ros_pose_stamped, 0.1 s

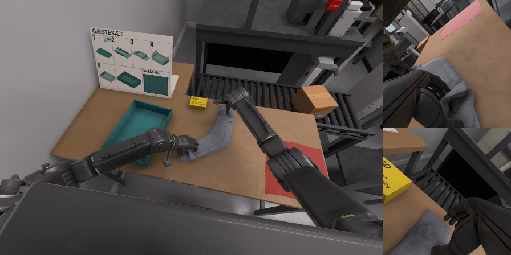R 636 -98 842, -1 0 -100, 100 -8 -1, 47, tips 13 10 104, 18 69 105, 3 69 106, -11 69 102, -23 71 92. L 385 66 814, 3 -5 -100, -49 87 -6, 50, tips 13 -8 104, 18 -70 105, 3 -71 105, -10 -71 103, -23 -73 92. Base. Head 8 59. Camera 121 10 1472, 51 7 -86, 14 -99 0
right_pose: {position: {x: 0.6361, y: -0.0982, z: 0.8422}, orientation: {x: -0.734, y: -0.680, z: 0.003, w: 0.002}}
right_gripper: {position: 0.0468}
right_thumb: {thumb_x: 0.0127, thumb_y: 0.0096, thumb_z: 0.1043}
right_index: {index_x: 0.0178, index_y: 0.0688, index_z: 0.1054}
right_middle: {middle_x: 0.0033, middle_y: 0.0692, middle_z: 0.1056}
right_ring: {ring_x: -0.0105, ring_y: 0.0691, ring_z: 0.1021}
right_little: {little_x: -0.0231, little_y: 0.0708, little_z: 0.0916}
left_pose: {position: {x: 0.3855, y: 0.0655, z: 0.8143}, orientation: {x: -0.253, y: 0.967, z: -0.028, w: 0.009}}
left_gripper: {position: 0.0501}
left_thumb: {thumb_x: 0.0127, thumb_y: -0.0079, thumb_z: 0.1040}
left_index: {index_x: 0.0178, index_y: -0.0704, index_z: 0.1053}
left_middle: {middle_x: 0.0034, middle_y: -0.0709, middle_z: 0.1048}
left_ring: {ring_x: -0.0103, ring_y: -0.0710, ring_z: 0.1026}
left_little: {little_x: -0.0227, little_y: -0.0731, little_z: 0.0920}
base: {forward: 0.0000, left: 0.0000, turn_left: 0.000}
head: {pan: 0.145, tilt: 1.027}

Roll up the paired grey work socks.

right_pose: {position: {x: 0.6362, y: -0.0981, z: 0.8421}, orientation: {x: -0.734, y: -0.680, z: 0.003, w: 0.002}}
right_gripper: {position: 0.0466}
right_thumb: {thumb_x: 0.0127, thumb_y: 0.0091, thumb_z: 0.1044}
right_index: {index_x: 0.0176, index_y: 0.0689, index_z: 0.1050}
right_middle: {middle_x: 0.0032, middle_y: 0.0685, middle_z: 0.1048}
right_ring: {ring_x: -0.0105, ring_y: 0.0687, ring_z: 0.1021}
right_little: {little_x: -0.0234, little_y: 0.0706, little_z: 0.0922}
left_pose: {position: {x: 0.3855, y: 0.0657, z: 0.8128}, orientation: {x: -0.253, y: 0.967, z: -0.028, w: 0.009}}
left_gripper: {position: 0.0500}
left_thumb: {thumb_x: 0.0127, thumb_y: -0.0079, thumb_z: 0.1050}
left_index: {index_x: 0.0178, index_y: -0.0705, index_z: 0.1053}
left_middle: {middle_x: 0.0035, middle_y: -0.0710, middle_z: 0.1049}
left_ring: {ring_x: -0.0103, ring_y: -0.0712, ring_z: 0.1026}
